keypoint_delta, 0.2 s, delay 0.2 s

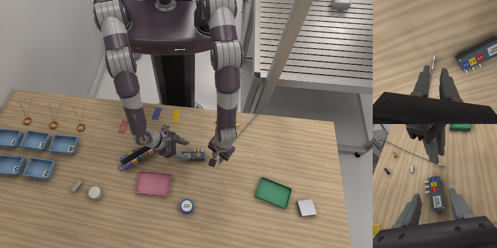R -29 1051 451, 70 71 1, 1 0 -100, 59. L 110 1078 432, -4 100 -1, -78 -2 63, 24. Camera 1130, -2 88 48, 100 2 0

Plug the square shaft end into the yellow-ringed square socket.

R500504501500500499500499499 L500514498507501503509500505
